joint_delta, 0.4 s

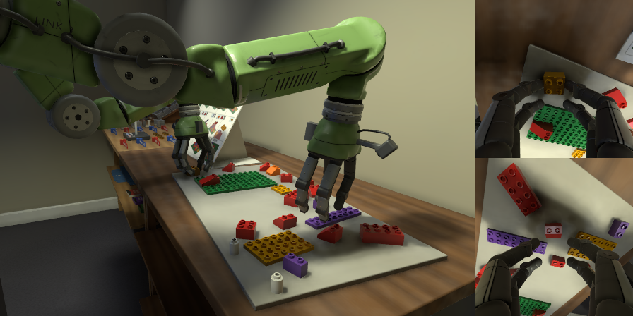R joints 2 -11 74 39 138 133 -77, 504 -179 817, -7 12 -99, -88 -47 0, 43, tips 18 -29 147, 18 29 147, -18 29 146, -18 -29 147. L joints 17 -23 41 94 130 146 -54, 395 260 782, 4 -13 -99, 95 32 0, 31, tips 18 24 146, 18 -24 146, -18 -24 146, -18 24 146. Torso joints 667. Base. Camera 174 -596 1018, 37 90 -23, 93 -38 0

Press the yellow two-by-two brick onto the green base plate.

R500500500500500500500499t500499500i500500500m500500500r500500500 L499497506500495506496480t500480492i500529488m500529488r500471488 B500500500
